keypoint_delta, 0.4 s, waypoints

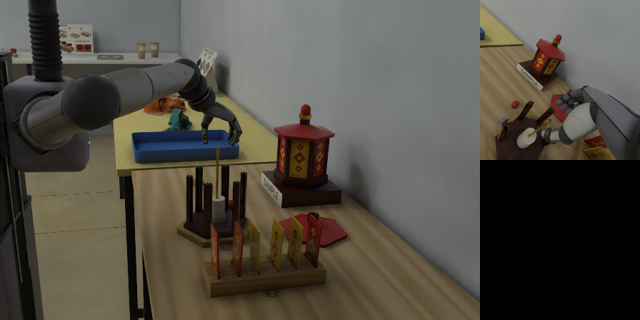R -42 320 1128, -8 97 24, 94 -1 35, 47, tips 12 9 104, 18 69 105, 3 69 105, -10 70 102. Base. Camera 564, 1 31 95, 100 -4 0

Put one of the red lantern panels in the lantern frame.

R500498500496500498505500501t500491501i498510501m500483490r500487495 B500500500
